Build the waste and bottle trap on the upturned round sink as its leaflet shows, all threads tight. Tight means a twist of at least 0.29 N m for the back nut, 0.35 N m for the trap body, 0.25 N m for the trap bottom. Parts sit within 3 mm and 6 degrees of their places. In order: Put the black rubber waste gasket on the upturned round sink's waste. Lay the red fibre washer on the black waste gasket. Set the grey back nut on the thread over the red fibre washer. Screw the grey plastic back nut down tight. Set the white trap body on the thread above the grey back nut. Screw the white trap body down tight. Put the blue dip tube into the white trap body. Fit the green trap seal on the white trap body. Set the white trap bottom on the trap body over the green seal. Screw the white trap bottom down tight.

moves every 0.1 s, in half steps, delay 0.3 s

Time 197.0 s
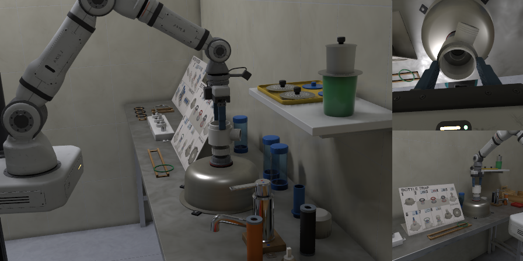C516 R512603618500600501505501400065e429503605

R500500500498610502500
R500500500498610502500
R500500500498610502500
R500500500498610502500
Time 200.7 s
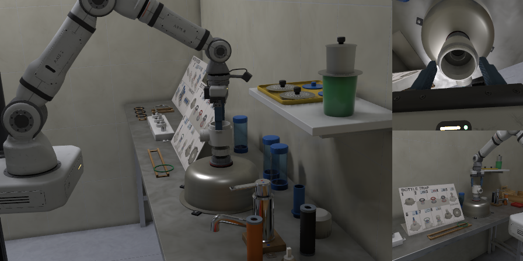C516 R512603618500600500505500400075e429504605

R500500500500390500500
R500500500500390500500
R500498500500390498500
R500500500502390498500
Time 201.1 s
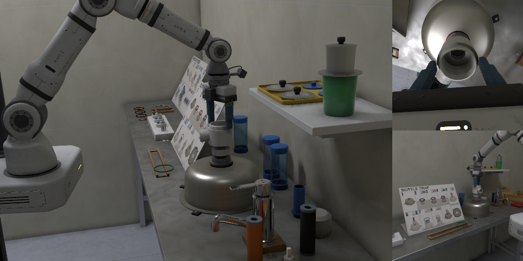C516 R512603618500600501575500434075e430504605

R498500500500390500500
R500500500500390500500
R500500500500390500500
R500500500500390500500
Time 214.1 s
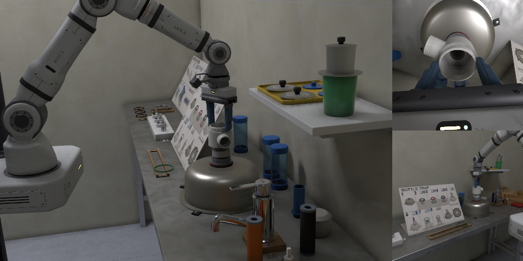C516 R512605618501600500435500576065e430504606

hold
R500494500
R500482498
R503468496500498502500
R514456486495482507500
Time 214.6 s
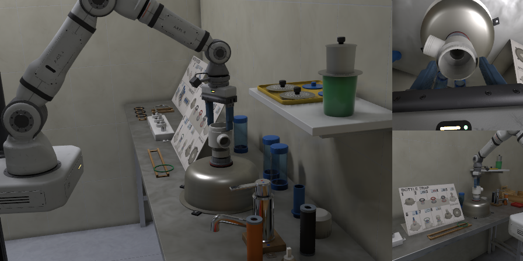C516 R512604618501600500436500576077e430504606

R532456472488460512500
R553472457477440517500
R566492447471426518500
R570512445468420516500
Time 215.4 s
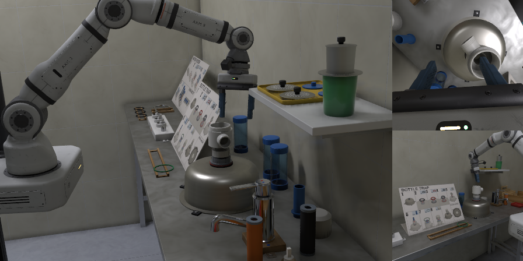C516 R525595607493597478406500533077e441514607

R575558454465420489500
R575570458475440488500
R570576459487462492500
R564576461495482495500
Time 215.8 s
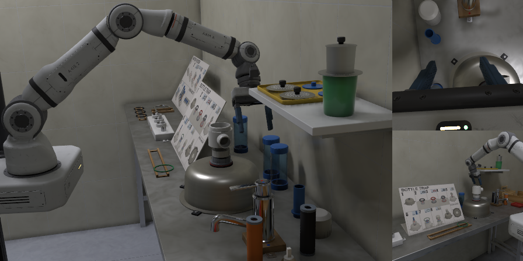C516 R539604596512587453403500475077e446520609

R555570465
R540554473
R527538482
R513518492
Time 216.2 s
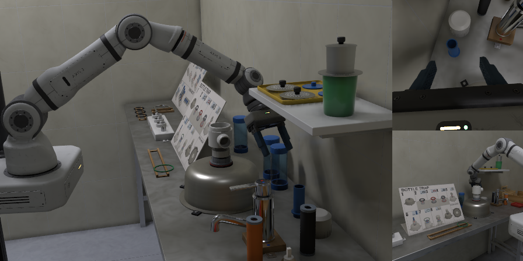C516 R554618587532580449415500447077e453529607

hold
hold
hold
R503510492498500500475
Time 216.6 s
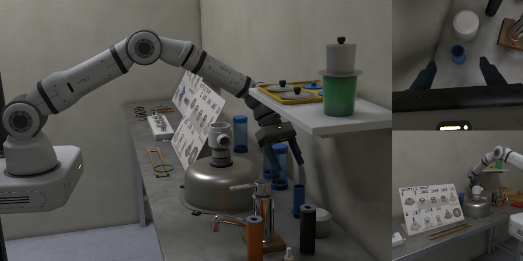C516 R560627583532580449415500447077e459539605

R508524485
R511536477
R514540476
R514540476
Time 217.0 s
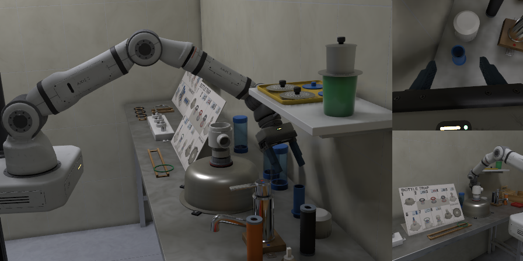C516 R561628582533579449415500447074e459539605

R515538476
R513532478
R510524483
R505512493
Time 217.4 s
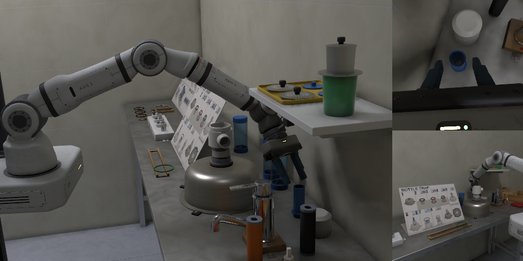C516 R564637577532579449415500447052e462546603

hold
R498500500
hold
R500500500500500500468
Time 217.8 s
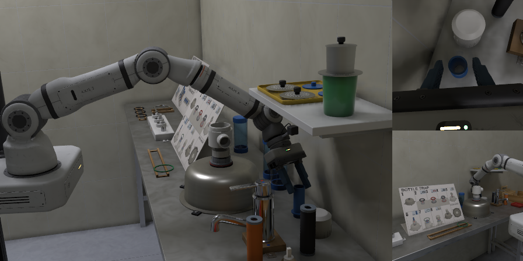C516 R566641574532579449415500447052e464551601

hold
hold
hold
hold
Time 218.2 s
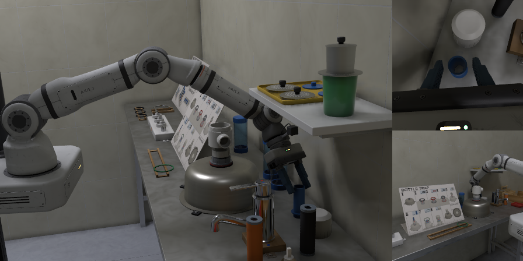C516 R566641574533579449415500447052e464551601

hold
hold
hold
R500482500
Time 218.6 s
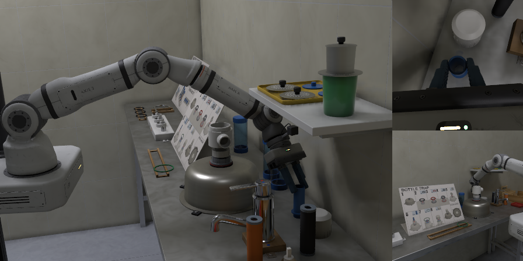C516 R566641574533579449415500447032e464551601

R497464504
R490442517500496500500
R481428532500492500500
R474418545500488500500
R464416552500486500500
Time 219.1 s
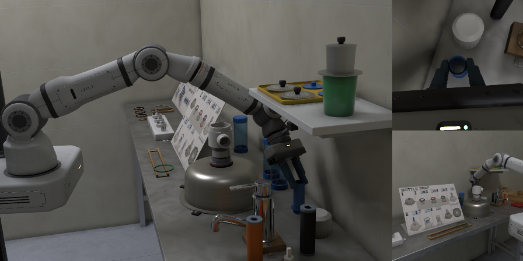C516 R565637575533579449415500447031e464549601

R460416555500484500500
R458416557500482502500
R454416552500482502500
R451416550500482500500
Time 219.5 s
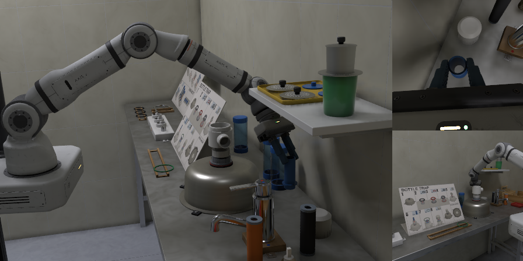C516 R559620585538579452421500439031e456534604

R447414545500480500500
R446416543500480502500
R442418540502480502500
R438420540502480502500
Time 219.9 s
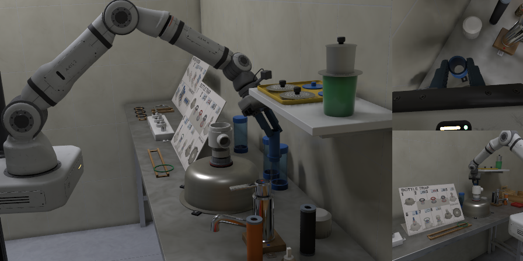C516 R548600597545579458431500427031e440513608

R430424537500480500500
R424434536500482500500
R418448539500484500500
R413464542500484502500
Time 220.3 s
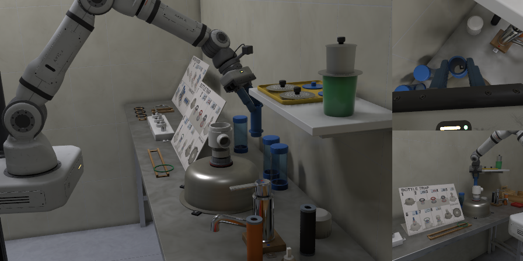C516 R537585604549579464441500419031e427503608

R415484545500486502500
R423502542500488502500
R445512535
R464512523502496500500
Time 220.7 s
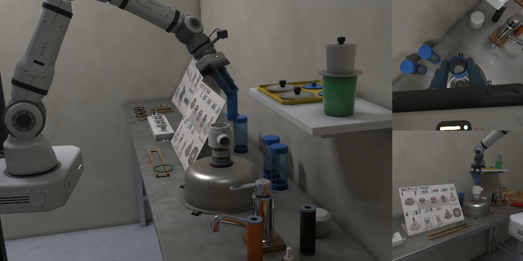C516 R518575614554579471453500412031e405490607

R482508512
hold
hold
R502500500
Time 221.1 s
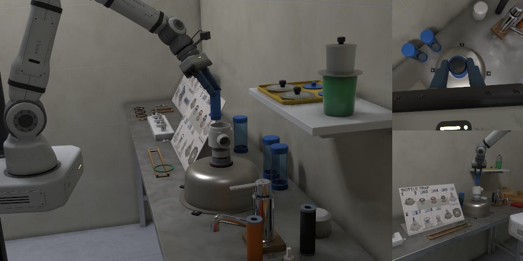C516 R509578619555579474456500410031e399488607

hold
hold
R511504495
R521510491
R519520491498500502500
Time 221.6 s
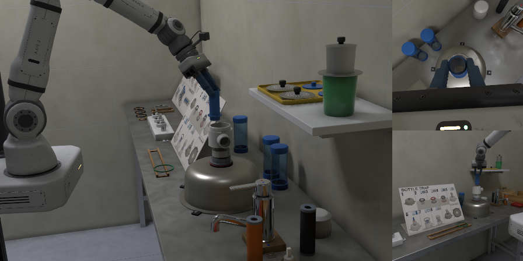C516 R509578619555579474456500410031e399488607

R511526495
R502536498
R500544500
R500554500
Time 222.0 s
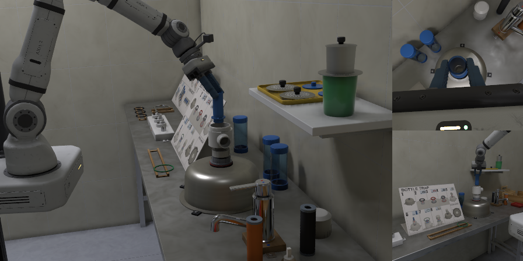C516 R512580618554580473456500410031e403490608

R498556500
R498552500
R498544500
R500532500
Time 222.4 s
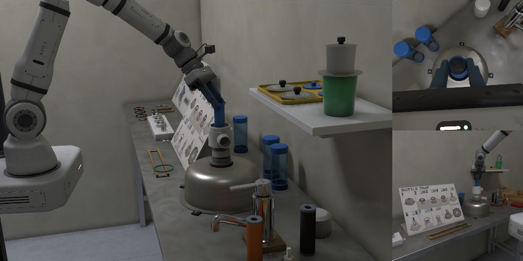C516 R513589618554580473456499410031e407492609

R500522500502498500500
R498512500
R498504500500500500500
hold
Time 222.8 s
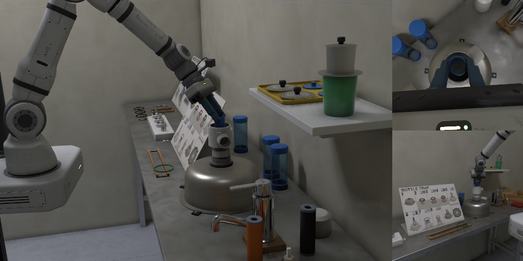C516 R513599618554579473456499410031e413494611

hold
R500500500500500502512
hold
hold
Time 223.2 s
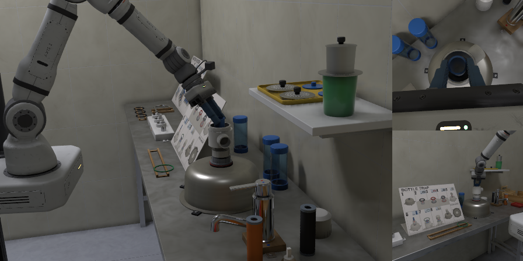C516 R512600618555579473457500410031e413494611

R498494500
R498480500
R500464500
R495454505502498500500
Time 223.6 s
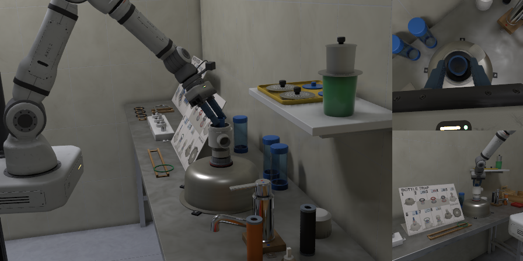C516 R513600618554580473457499410043e413494611

R490452517502496502500
R472460541503492506500
R455476564505490511500
R442504581506486515500
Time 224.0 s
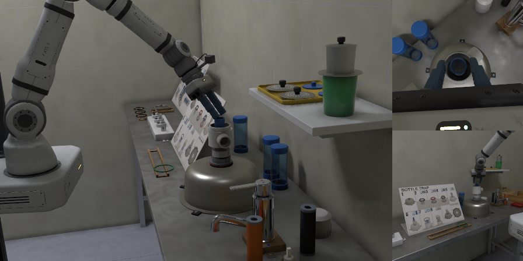C516 R512594618554580474457500410043e409492610

R438528584506484517500
R438550582505480519500
R438562580505480521500
R441568577505480523500
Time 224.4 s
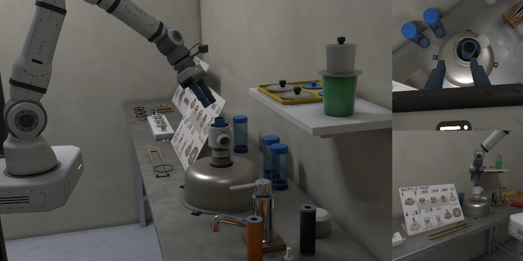C516 R504589630551584480464500407043e402490611

R443572573505478523500
R444576571505478523500
R444578567505478523500
R444580565503478525500
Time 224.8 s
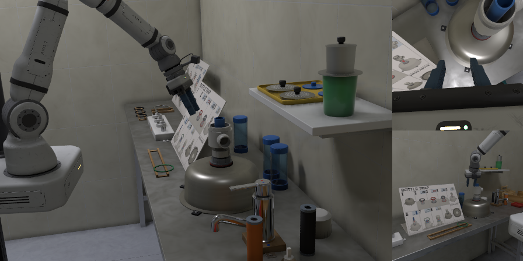C516 R491600647540591489477499403043e403491616

R447580563503478525500
R447580563503478523500
R447580561501478520500
R447582561499480520500
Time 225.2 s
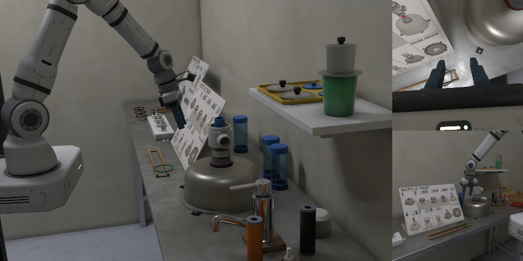C516 R480616661526597497493499400043e410496625

R449580560499482520500
R452574554500486516500
R457566548498488512500
R467550536499490510500
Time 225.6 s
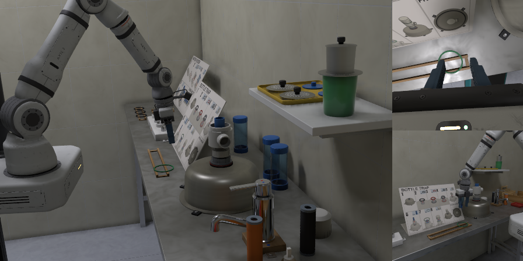C516 R469633675511599500509499400043e417504636

R479534523
R490514511502498502500
R495504503
hold
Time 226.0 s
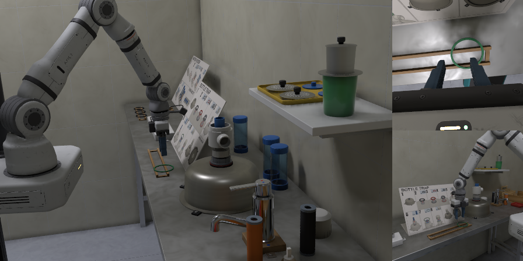C516 R460647685501600499518499402043e421514647

hold
R502510502500500500483
R501522504
R501534504
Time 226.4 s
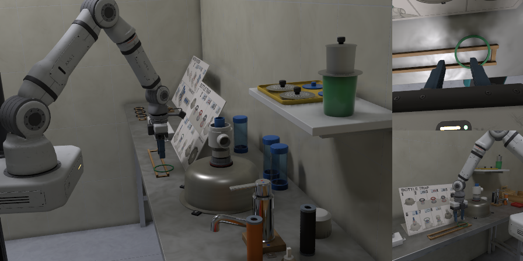C516 R459649686500600500519500402043e421515648

R500540502
R500536502
R500526502
R500512500
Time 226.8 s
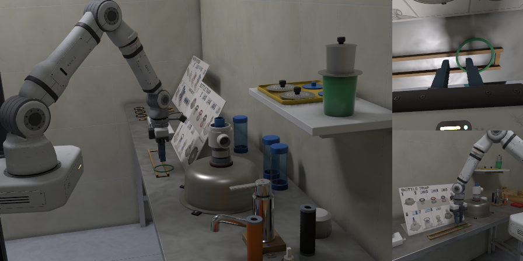C516 R459654687500600500519500402026e423518650

hold
hold
R500500500500500502474
hold
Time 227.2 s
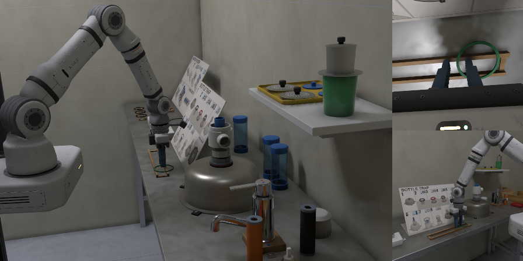C516 R459659687500600500519500402027e425522653

hold
hold
hold
hold
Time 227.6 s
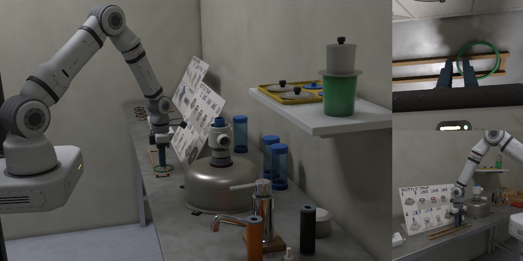C516 R459659687499600500519500402012e425522653

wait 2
R500482500
R502460498500502498500
R510434489500504498500
R517416476500506498500
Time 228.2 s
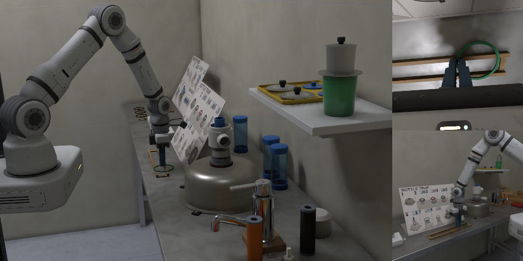C516 R459659687499600500519500402005e425522653

R529408464501510496500
R539406453501512496500
R548410446501514496500
R550412442499514494500
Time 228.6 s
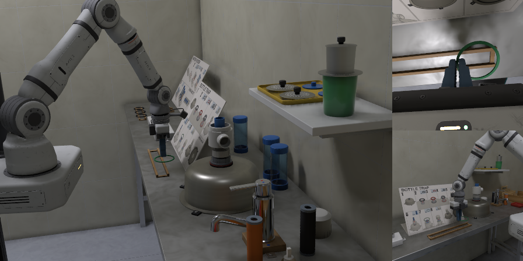C516 R461647685501600500517500401005e421514647

R552416443499516494500
R552416443499516494500
R557418439499516494500
R559420438499516492500
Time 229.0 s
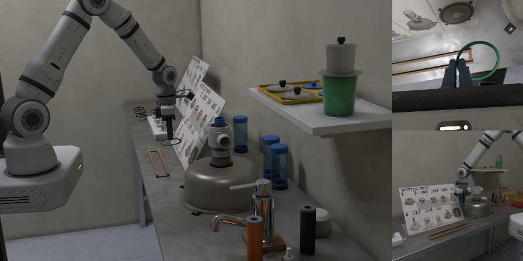C516 R470628674504600501507500400005e417503634

R560424436499516492500
R562428434499516494500
R564432432499516494500
R568438431499516494500
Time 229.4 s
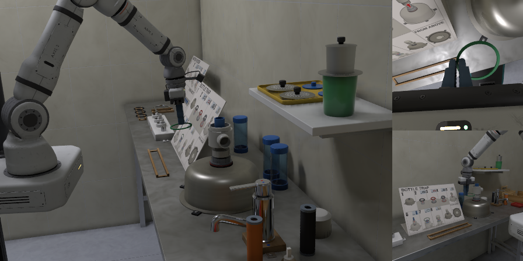C516 R482610661509600500495500400005e413497623

R571446427499514494500
R573458425497512495500
R573476425497512495500
R570490433499510496500
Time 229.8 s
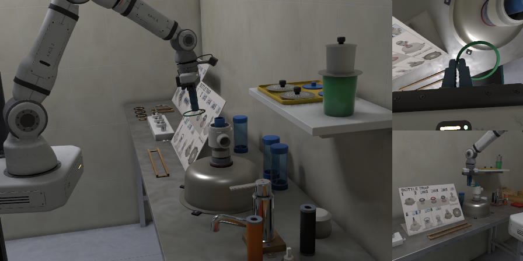C516 R497594645514599498482500402005e413495614

R554500447499506496500
R535506465498504498500
R516504484
hold
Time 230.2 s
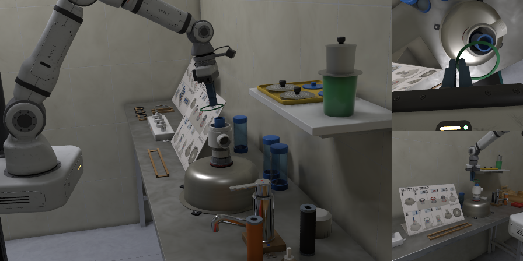C516 R510590632516599496476500403005e418497610

R500498500500500498500
hold
hold
R496512499
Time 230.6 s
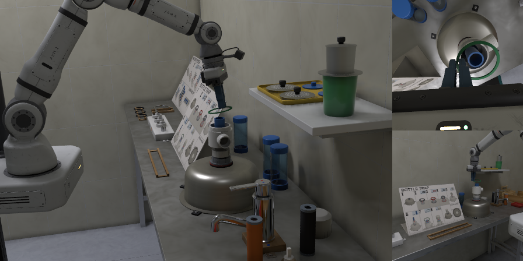C516 R515591627516599495474499403005e421499609

R492526499
R494534499
R496532499
R498532500
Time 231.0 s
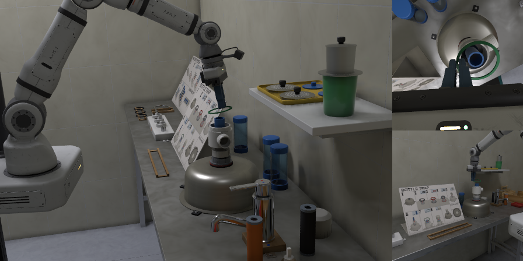C516 R514591627517598495474500404005e421498609

R498528500
R502520500
R504512499
R504506499
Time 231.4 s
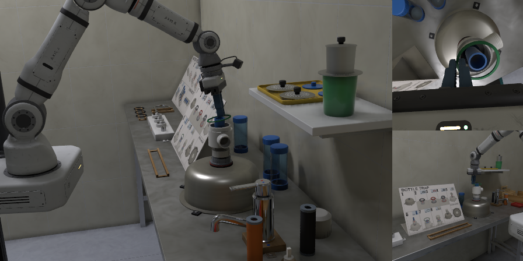C516 R513598627517598495474500403005e423500610

hold
hold
hold
R500498500502500500510
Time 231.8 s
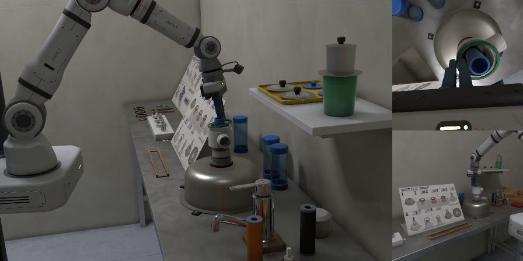C516 R514602627517598495474500404005e424501610

R500498500502500500508
hold
hold
hold
hold
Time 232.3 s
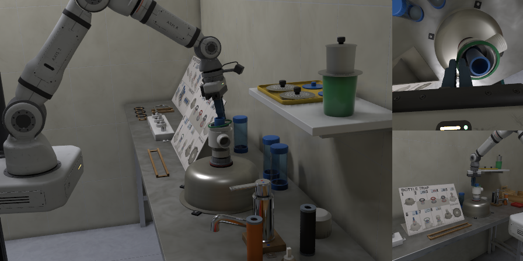C516 R514602627517598496474500404005e424501610

R500496500
R500486502500500502500
R497476504501500504500
R497468506503500510500
R497468506502500512500
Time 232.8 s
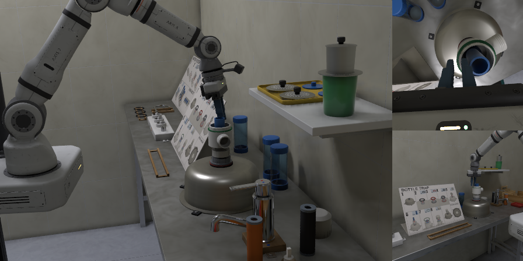C516 R514601627517598496474500404013e424501610

R499476506503500510500
R499486504
hold
hold
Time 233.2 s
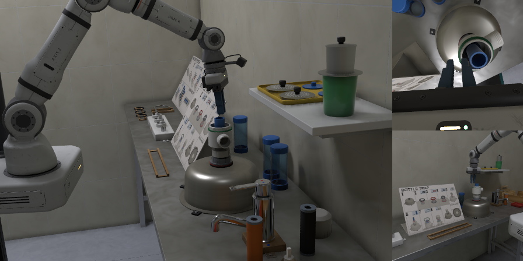C516 R514595628510599497474500403013e424501610

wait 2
R501484496500502500540
R500468486499502496540
R500458460497504490540
R497460433496506485540
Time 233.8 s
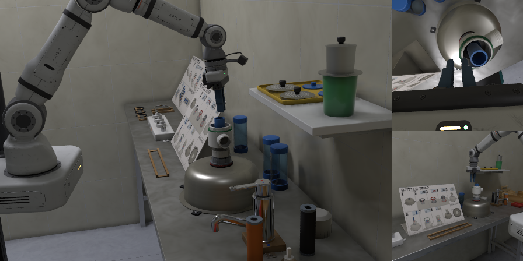C516 R514594628509600498474500403013e425501610

R500472413495508481540
R503486406493508479540
R504502402491510477540
R506514400489510474540
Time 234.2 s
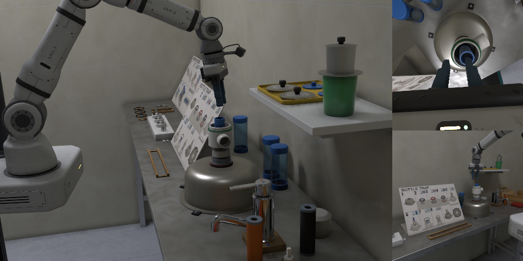C516 R514586620515599496471500404031e419497606

R510526402489510474536
R515534407490510472500
R522544414488512472500
R525554421487512474500
